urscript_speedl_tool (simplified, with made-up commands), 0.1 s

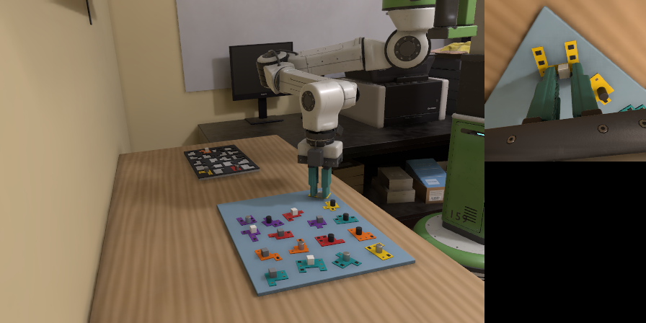R 165 377 877, 0 100 0, 89 0 -46, 18. Base. Camera 404, -2 32 95, 100 6 0

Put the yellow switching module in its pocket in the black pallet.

speedl(in_tool([0.000, 0.000, 0.000, 0.00, 0.00, 0.00]), a=5)
rq_move(238)
set_base([0.000, 0.000, 0.00])
